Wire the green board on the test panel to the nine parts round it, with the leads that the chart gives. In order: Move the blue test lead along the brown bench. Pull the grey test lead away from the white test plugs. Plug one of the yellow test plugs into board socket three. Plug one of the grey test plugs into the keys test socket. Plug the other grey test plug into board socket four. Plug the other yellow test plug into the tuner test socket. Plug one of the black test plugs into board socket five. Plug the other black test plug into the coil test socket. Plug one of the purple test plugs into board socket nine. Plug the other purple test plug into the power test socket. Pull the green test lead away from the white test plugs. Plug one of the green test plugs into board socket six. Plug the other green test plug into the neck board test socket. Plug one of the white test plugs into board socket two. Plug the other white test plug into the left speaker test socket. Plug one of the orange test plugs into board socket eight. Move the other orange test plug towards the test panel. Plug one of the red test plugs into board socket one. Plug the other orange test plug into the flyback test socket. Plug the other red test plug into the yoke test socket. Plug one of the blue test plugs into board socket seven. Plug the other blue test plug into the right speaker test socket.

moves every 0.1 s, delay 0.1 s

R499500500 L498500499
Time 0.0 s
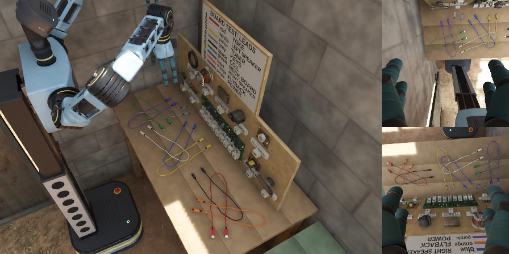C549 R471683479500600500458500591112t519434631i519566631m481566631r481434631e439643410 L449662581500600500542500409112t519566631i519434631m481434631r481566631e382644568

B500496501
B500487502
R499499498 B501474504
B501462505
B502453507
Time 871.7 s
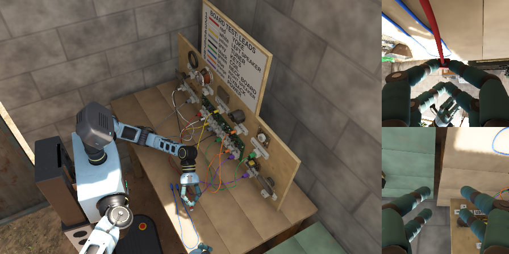C549 R514788343550578537441500581040t518472631i519528631m481528631r481472631e414737301 L495812413509556418599499510010t518511630i519485631m481495630r481505630e433806503

L479484517500490501500
L485489512500493501500
L491493507
hold
hold
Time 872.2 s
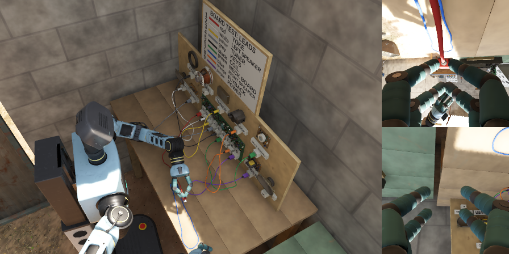C549 R514788343550578537441500581040t518472631i519528631m481528631r481472631e414737300 L488806419520556420597500523010t519511630i519485631m481495630r481505630e426807510

hold
hold
hold
L498498504500498500500
L496496509500496500500
L493491517500492500500
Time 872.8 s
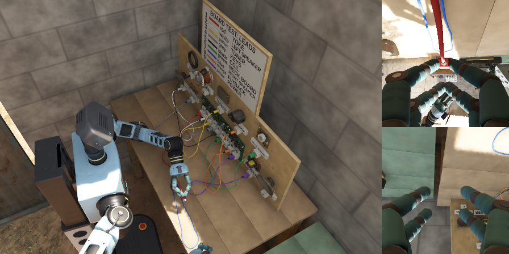C549 R514788343550578537441500581040t518472631i519528631m481528631r481472631e414737300 L488805420520556420597500524010t519511630i519485631m481495630r481505630e426807510

L489487525500488499500
L486483534500483499500
L486479541499479500500
L497477546499477500500
L510476549500477500500
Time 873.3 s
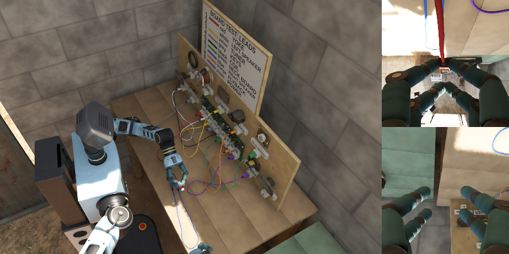C549 R514788343550578537441500581040t518472631i519528631m481528631r481472631e414737300 L485800429534556424592500540010t519511630i519485631m481495630r481505630e417806518

L520476552500476500500
L525476556500476500500
L524476560500476500500
L521477564500476500500e485486517
L516478567500475500500e481486517
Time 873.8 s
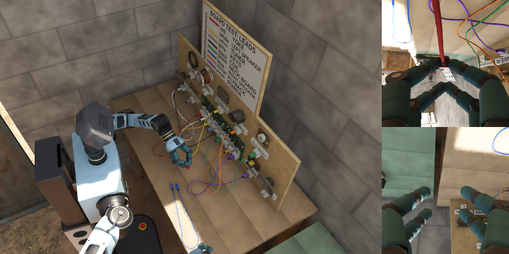C549 R514788343550578537441500581040t518472631i519528631m481528631r481472631e414737300 L493790453557556440572500569010t519511630i519485631m481495630r481505630e411800526

L512479569500475500500t499476487e478485517
L507479570500475499500e475484517
L503480571500475500500e473483516
L499480570500475500500e472483514
L496480569500475500500e473484512
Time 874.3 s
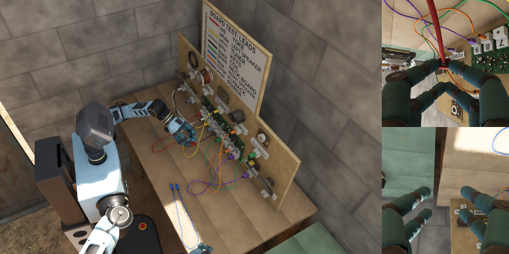C549 R514788343550578537441500581040t518472631i519528631m481528631r481472631e414737300 L497782480574556461546501589010t518511630i519485631m481495630r481505630e403794533

L493480567500475500500e475485510
L491480564501475500500e478487508
L490481559501475500500
L489481555501475500500
L489481550500475500500
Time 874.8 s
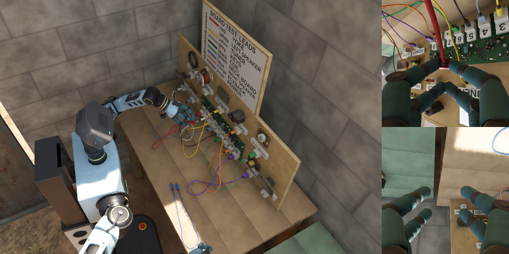C549 R514788343550578537441500581040t518472631i519528631m481528631r481472631e414737300 L495775505582556487515500599010t518511630i519485631m481495630r481505630e393789536

L488482546500475500500
L488482542500474500500
L487483538500475500500
L488484534500476500500
L489487531500478500500
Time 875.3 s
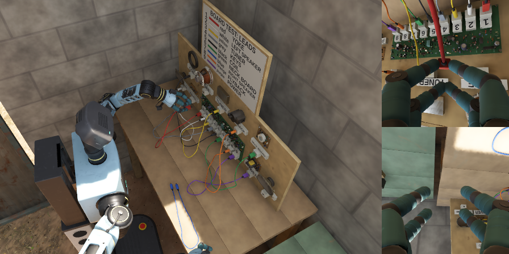C549 R514788343550578537441500581040t518472631i519528631m481528631r481472631e414737300 L491768523582556514482501598010t518511630i519485631m481495630r481505630e390784538

L497493530500480500500
L507499530501484500500
L518506530501487500500e513493504
L524510528501490500500
L525512525500492500500
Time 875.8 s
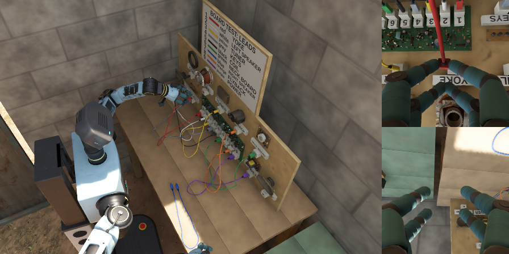C549 R514788343550578537441500581040t518472631i519528631m481528631r481472631e414737300 L493767535576556533460500592010t518511630i519485631m481495630r481505630e392779541

L523512520500494500500
L518509515
L512506510500497499500i500541470
L507503506
hold
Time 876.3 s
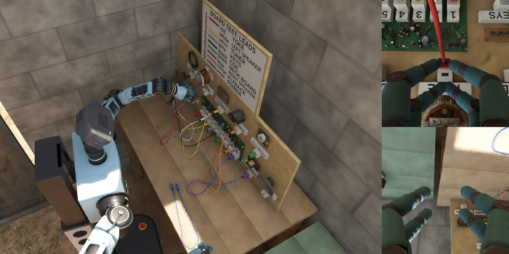C549 R514788343550578537441500581040t518472631i519528631m481528631r481472631e414737300 L501771542573556538454501589010t518511630i519485631m481495630r481505630e398780540

hold
hold
hold
L501496501500501500500
L504493503499502500500
L506490504499503499500
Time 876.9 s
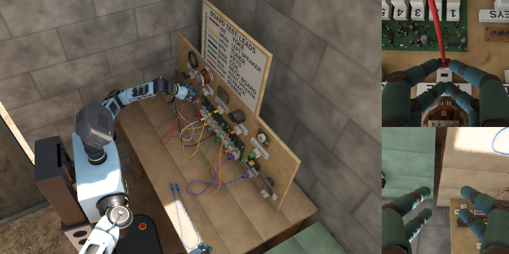C549 R514788343550578537441500581040t518472631i519528631m481528631r481472631e414737300 L501771543574556538453501588010t518511630i519485631m481495630r481505630e399781540

L507490504498503499500
L506492504
L506494504
L505496504500501499500
L505498504
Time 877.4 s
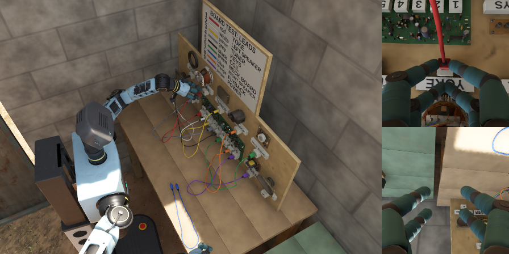C549 R514788343550578537441500581040t518472631i519528631m481528631r481472631e414737300 L504768544575556535456503590010t518511630i519485631m481495630r481505630e402780540

L506499504
L508499504
L509499504
L510500505
R500500500 L511500506
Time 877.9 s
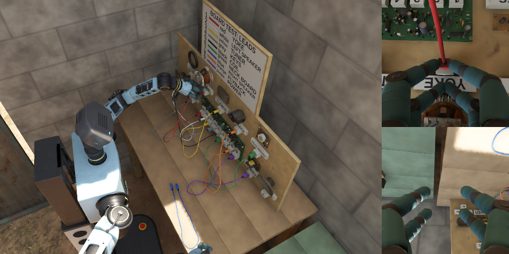C549 R514787343550578537441500581040t518472631i519528631m481528631r481472631e414737300 L507767546575556535457503590010t518511630i519485631m481495630r481505630e404780540

L512501507
L511502507
hold
L504502503t500474485i500539473
L501502501
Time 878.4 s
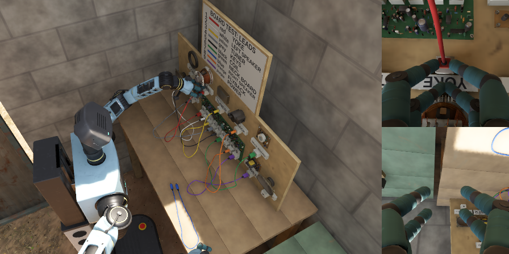C549 R513787343550578537441500581040t518472631i519528631m481528631r481472631e414737300 L509767547575556534457503590010t519511630i519485630m481495630r481505630e407780539

L498502500
L497501499
L497501499
hold
L498500499
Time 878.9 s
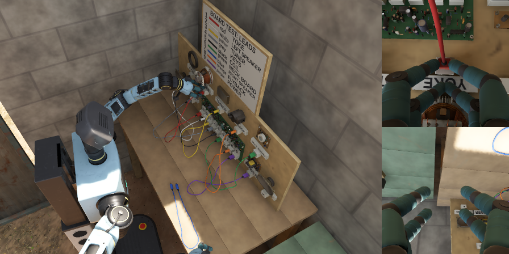C549 R514788343550578537441500581040t518472631i519528631m481528631r481472631e414737300 L508767547576556535457503590010t519511630i519485631m481495630r481505630e405780540

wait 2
R497500505500498500500t500498500i500502500m500502500r500498499 Lt500486493i500522489m500520488r500480488
R495502511499495501500 Lt501500500i500501500m500501500r500501500
R493505523498490502500t500498500r500498500 Lt500502500i500498500m500498500r500502500
R491507533497486503500 L497499499t500504500i500496500m500496500r500504500
R492510543497481504500 L494498497t500510500i500490500m500485500r500514500
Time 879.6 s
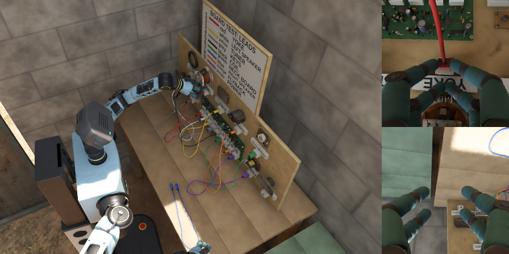C549 R514788345549579538439500579043t518471631i519530631m481530631r481470631e415737300 L508767547576555535457503590013t519513630i519484631m481494630r481506630e405780540

R494511550496477504500 L490495495t500518500i500484499m500481500r500519500
R494513556496475504500 L483491491500500501500t500512501i500490500m500483501r500517501
R494513560495474504500 L474489488t500505501i500497500
R491513564495474503500 L463491484500502502500m500495500r500505500e472492504
R488513566494474503500 L453496483500504503500m500497500e461495502
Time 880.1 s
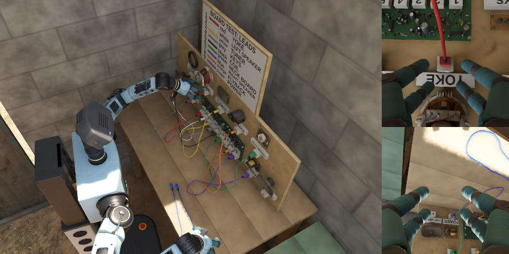C549 R511793366531584545418500557044t518470631i519530631m481530631r481469631e431740297 L504766544575556535456503590042t519529631i519471631m481475631r481525631e402779541

R483513569494474502500 L447506483499508505500e457507496
R479513570494474502500 L444516485498511508500r500501500e461526487
R474512570494475501500 L446526490497514510500e466539479
R469512568494475501500 L449532498497516512500
R463513566494475501500 L456537505498518513500
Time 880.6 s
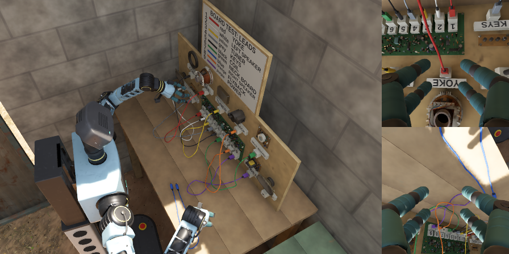C549 R504799392511589545403500525044t518470631i519530631m481530631r481469631e460755301 L485768538575561526466502594039t519528631i519472631m481472631r481528631e387784538

R459513563494474500500e560540554 L463538511498520514500
R459513560494474500500e554534559 L470537513498520514500
R462512558494474499500 L475534513499518513500
R468512554494476499500 L481527510500514510500
R474511549495478499500 L486519506500510507500
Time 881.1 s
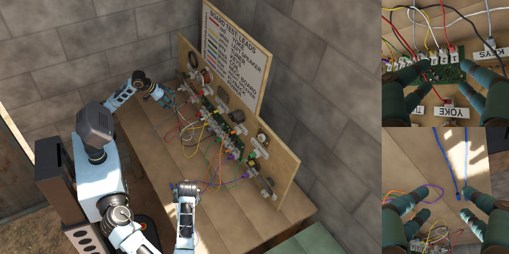C549 R491804415498592539400500494044t518470631i519530631m481530631r481469631e484770322 L472781540568573508488500599039t519528631i519472631m481472631r481528631e379795530

R481508538496483499500 L491510503500506505500
R487506527497488499500
R492503515
R496501507500497499500
hold
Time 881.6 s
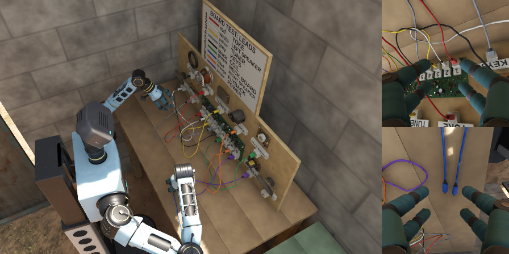C549 R483807431490595531405500469044t518470631i519530631m481530631r481469631e494776341 L467788543563578500500500600039t519528631i519472631m481472631r481528631e378796529

hold
hold
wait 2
R500500498
R500500497 L500499498
hold
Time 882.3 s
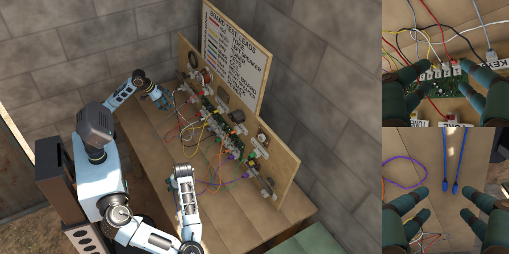C549 R483808432490595531405500468044t518470631i519530631m481530631r481469631e494776342 L467788543562578500500500600039t519528631i519472631m481472631r481528631e378796529

R500500498
hold
hold
R499501499502500501500t500512500i500488500m500489500r500512500
R499503501504500502500m500488500
R498506503509501503500t500512500i500488500m500488500r500512500
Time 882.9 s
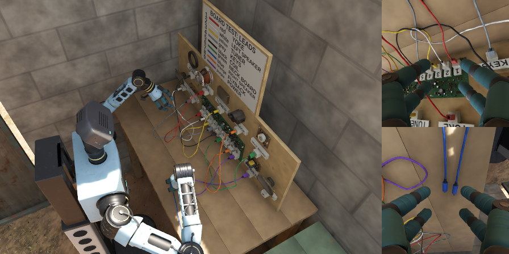C549 R483808432489594532405500468034t518476631i519525631m481526631r481474631e494776341 L467788542562578500500500600039t519528631i519472631m481472631r481528631e378795529

R498509505514502504500t500503499i500495499m500495499r500506498
R497512507518503506500t500512495i500482493m500482493r500519492
R497515508522503507500t500504499i500495498m500495498r500506498
R496516509524503508500t500511497i500484494m500484494r500516494
R497518509525503507500t500498502i500501502m500501502r500498502
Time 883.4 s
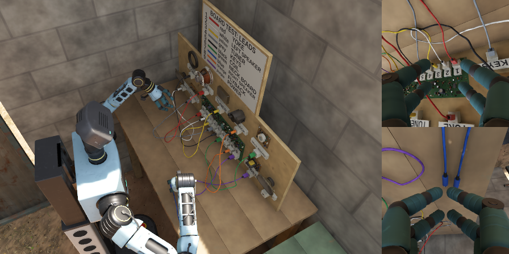C549 R482812436484585550405500470005t518489629i519510628m481510628r481491627e489780334 L467788542562578500500500600039t519528631i519472631m481472631r481528631e378796529

R496518509525504507500t500506498i500490497m500490497r500510497
R496519509525504507500t500493503i500510504m500508504r500491504
R496519508523504506500
R497519507520503505500
R498518506515502504500i500505502
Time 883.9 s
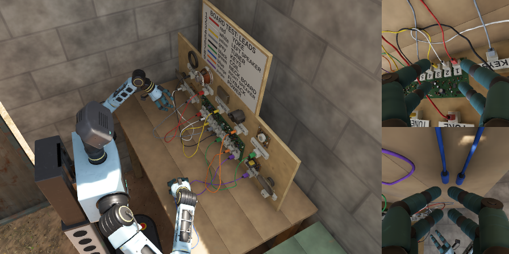C549 R480819440479563575403499474011t518486631i519513630m481512630r481488630e479786324 L467788542562578500500500600039t519528631i519472631m481472631r481528631e378795529

R498517504510502502500
R499513503506501501500
R499509502m500501500
R499505501
R499502500
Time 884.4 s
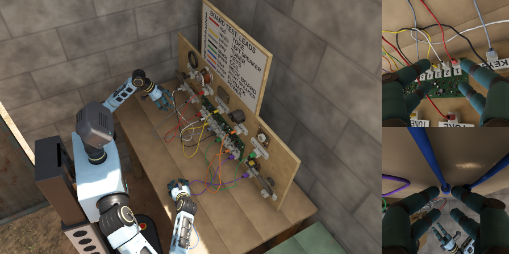C549 R480824442479553582403500475015t518485631i519516631m481515631r481485631e474790322 L467788542562578500500500600039t519528631i519472631m481472631r481528631e378795529

hold
hold
hold
R499502500t500505500i500495500m500496500r500504500
R499503500
R499503501t500506500i500495500m500496500r500504500
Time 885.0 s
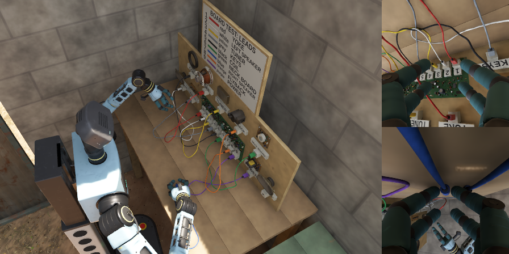C549 R480824442479553582403500475012t518486631i519515631m481514631r481486631e474790322 L467788542562578500500500600039t519528631i519472631m481472631r481528631e378795529

Rt500501499i500499499m500495500r500504500
Rt500500499r500504500
Rm500495500r500504500
Ri500501500m500495500r500504500
Rm500495500r500504500
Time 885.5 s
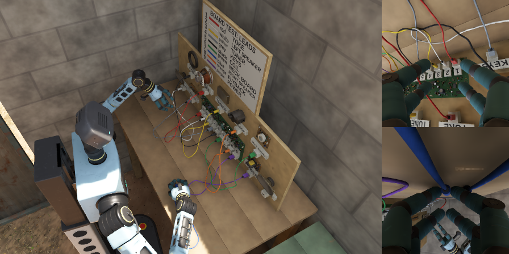C549 R480824442479553582403500475011t518488631i519514630m481508631r481492631e474790323 L467788542562578500500500600039t519528631i519472631m481472631r481528631e378795529

Rm500495500r500505500
Ri500502501m500494500r500505500
Rr500506499
Ri500499500m500496498r500504498
Rt500504499i500494499m500490495r500510496
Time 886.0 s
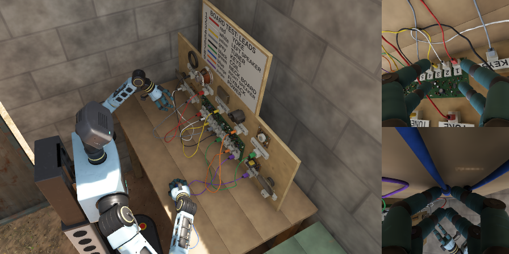C549 R480824442479553582403500475011t518488631i519515630m481506633r481493633e474790323 L467788542562578500500500600039t519528631i519472631m481472631r481528631e378795529

Rt500505498i500492498m500489494r500511494
R499500500
R500498500i500493498
R500497500500501500500
R500494501500502500500
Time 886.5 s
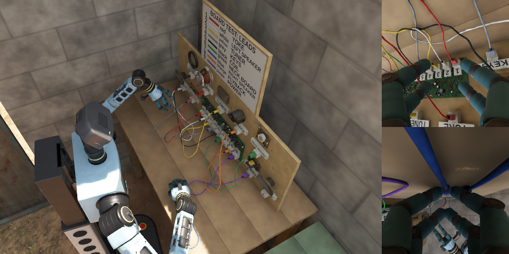C549 R480824442479553582403499475009t518489630i519514630m481505632r481494632e474790323 L467788542562578500500500600039t519528631i519472631m481472631r481528631e378795529

R500490502499503499500t501502500i500496499m500492497r500508497
R500487504499504499500i500497499m500493497
R501485505498504499500
R501485505498505500500r500508497
R501487504498504500500
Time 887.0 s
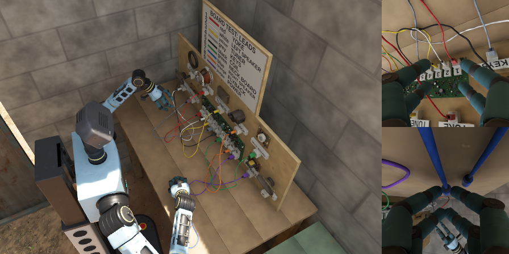C549 R480820444483555582402500479009t519489631i519514631m481505632r481493632e475790323 L467788542562578500500500600039t519528631i519472631m481472631r481528631e378795529

R501490503
R499493502
hold
R499498500
hold
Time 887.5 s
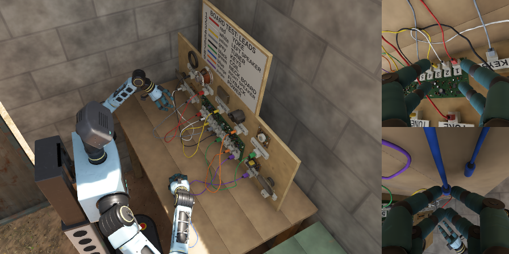C549 R480817445485556582402499482009t519489631i519514631m481505632r481493632e477789325 L467788542562578500500500600039t519528631i519472631m481472631r481528631e378795529

hold
R500499501500503499500
R501497503500505499500
R502495508500510499500
R504493512500514500500
R506491517500519500500
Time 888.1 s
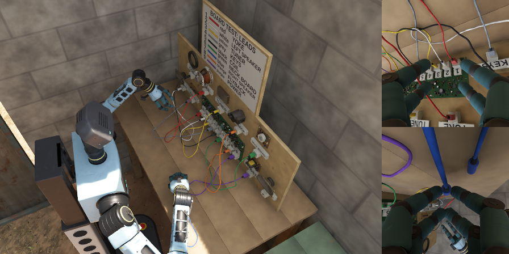C549 R481816447491556582401500489009t519489631i519514631m481505632r481493632e477790325 L467788542562578500500500600039t519528631i519472631m481472631r481528631e378795529

R507489520500523500500
R509487522500526500500t499503499i501496499
R509486522501527500500i501496499m500492497
R511486523501528499500t499504498i501495498m500491496r500510496
R512487523501528499500t500504498i501494498m500490495
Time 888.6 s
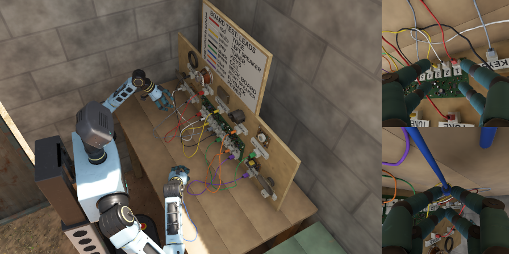C549 R485813455515556581402500519009t518489631i519514631m481505632r481493632e476799334 L467788542562578500500500600039t519528631i519472631m481472631r481528631e378795529

R514489524501528499500t500505498i501493498m500489495r500511495
R517491524500528500500i501492498
R520493525500528500500i501492498m500489495
R522494525500528500500i501492497
R524495526500527499500i501492497
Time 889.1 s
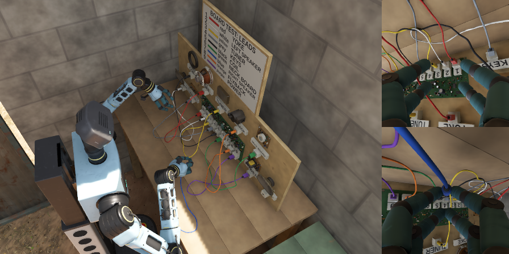C549 R492809464544556570415500553008t518490630i519514631m481505632r481494632e474809354 L467788543562578500500500600039t519528631i519472631m481472631r481528631e378795529

R525496527500527499500i501492497
R530498528500525499500i501493497
R534500530500524499500i501493497
R541502532500521499500i501493497
R546505533500518499500i501493497
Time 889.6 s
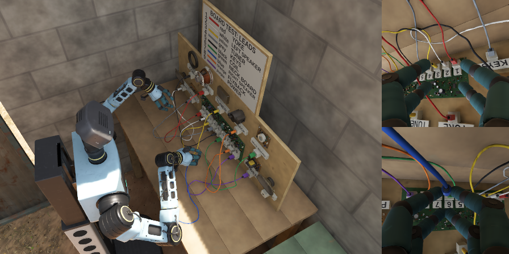C549 R503808474563556553436500576008t518490630i519514631m481505632r481494632e472810375 L467788543562578500500500600039t519528631i519472631m481472631r481528631e378795529

R549508532500514500500i501493497
R547511529500510500500i501493498
R542512524500507500500i501493498
R535512519i501493498
R526509514500502500500i501492497
